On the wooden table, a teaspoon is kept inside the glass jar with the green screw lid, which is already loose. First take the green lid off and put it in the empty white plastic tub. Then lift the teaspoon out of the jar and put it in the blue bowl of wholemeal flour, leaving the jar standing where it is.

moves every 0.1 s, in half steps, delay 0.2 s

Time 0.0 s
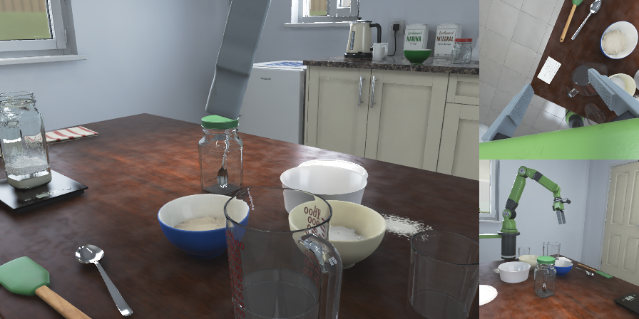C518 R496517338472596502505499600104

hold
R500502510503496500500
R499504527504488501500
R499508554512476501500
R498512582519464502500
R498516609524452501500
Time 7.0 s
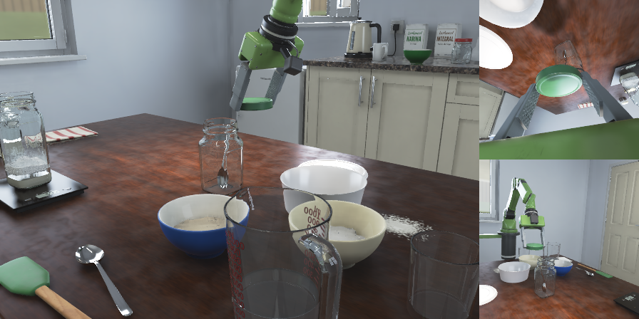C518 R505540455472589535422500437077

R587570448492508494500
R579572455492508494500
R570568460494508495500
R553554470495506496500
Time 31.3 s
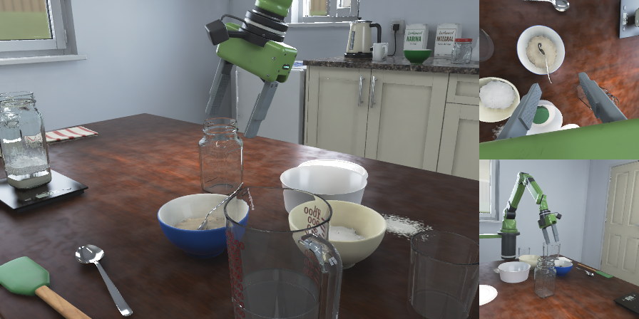C518 R492540414465593509425467557070

hold
hold
hold
hold
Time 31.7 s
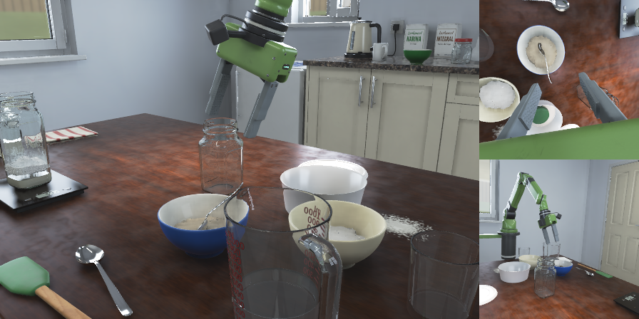C518 R492540414465593509425467557070

hold
hold
hold
hold
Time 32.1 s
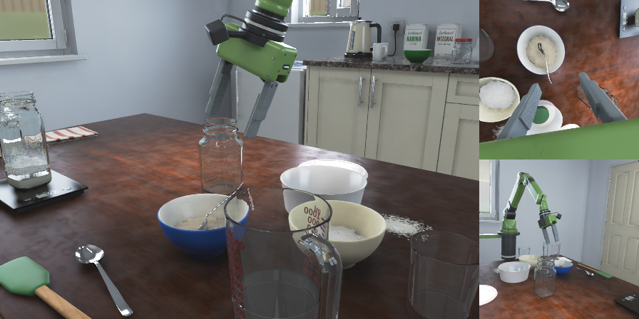C518 R492540414465593509425467557070

hold
hold
hold
hold
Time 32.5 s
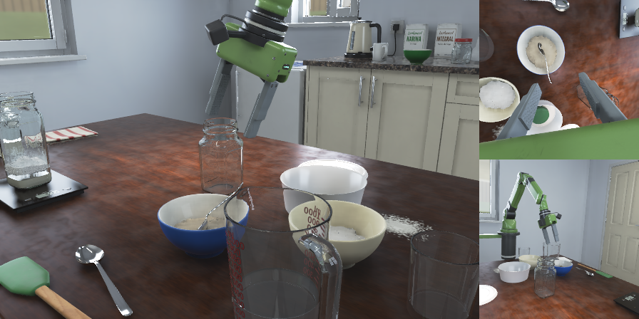C518 R492540414465593509425467557070

hold
hold
hold
hold
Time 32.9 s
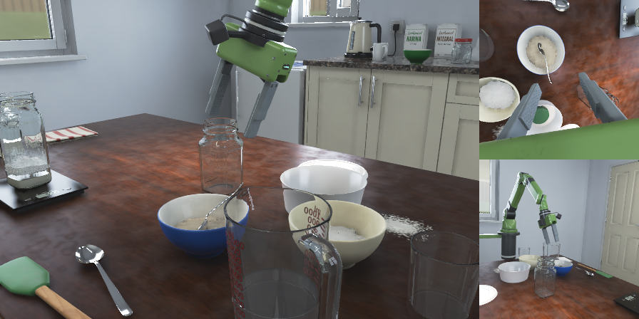C518 R492540414465593509425467557070

hold
hold
hold
hold
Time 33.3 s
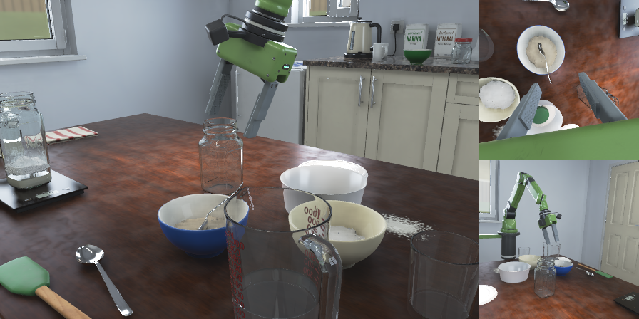C518 R492540414465593509425467557070

hold
hold
hold
hold
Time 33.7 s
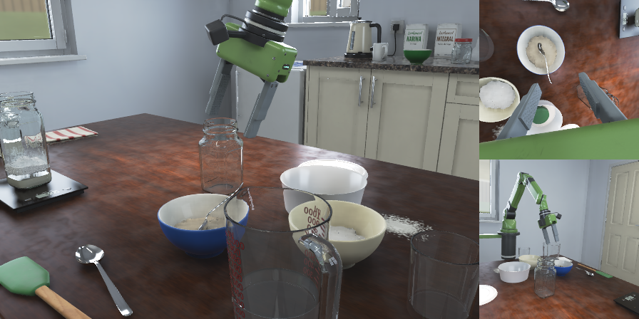C518 R492540414465593509425467557070

hold
hold
hold
hold
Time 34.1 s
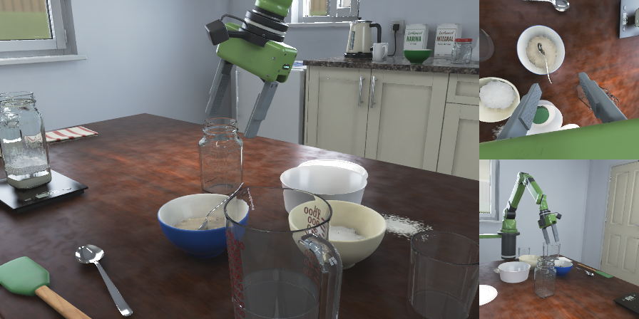C518 R492540414465593509425467557070

hold
hold
hold
hold
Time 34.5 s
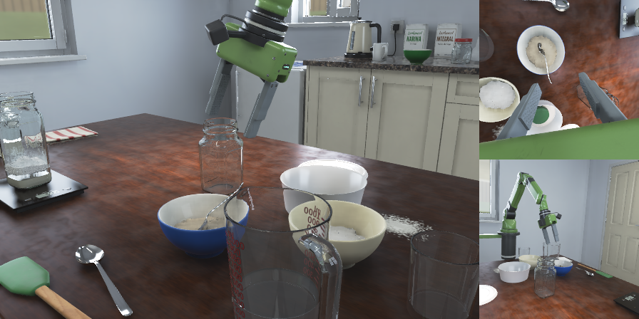C518 R492540414465593509425467557070

hold
hold
hold
hold
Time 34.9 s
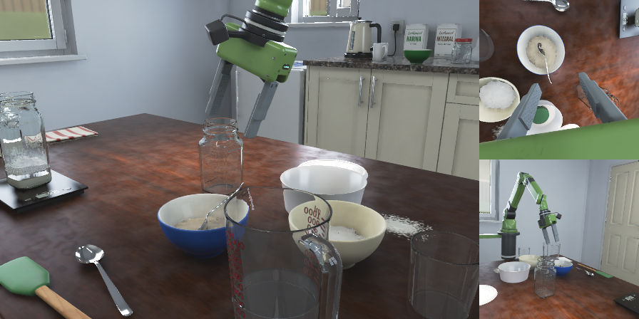C518 R492540414465593509425467557070

hold
hold
hold
hold
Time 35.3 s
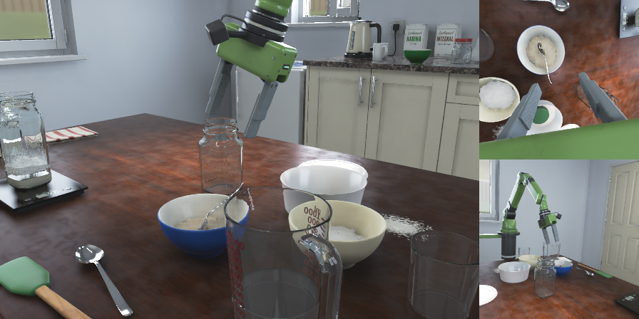C518 R492540414465593509425467557070

hold
hold
hold
hold
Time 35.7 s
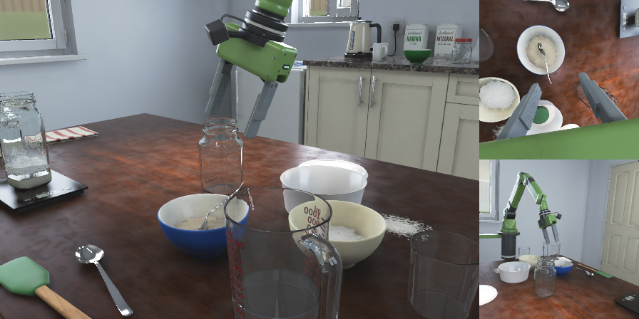C518 R492540414465593509425467557070

hold
hold
hold
hold
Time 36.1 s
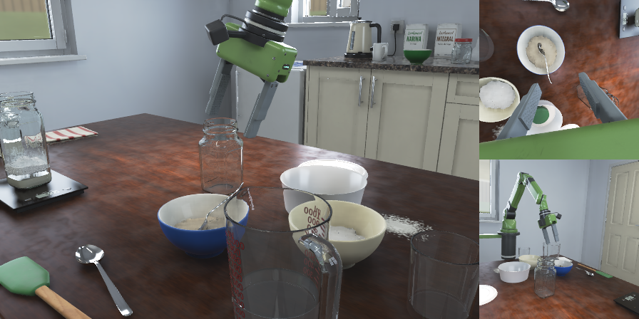C518 R492540414465593509425467557070

done
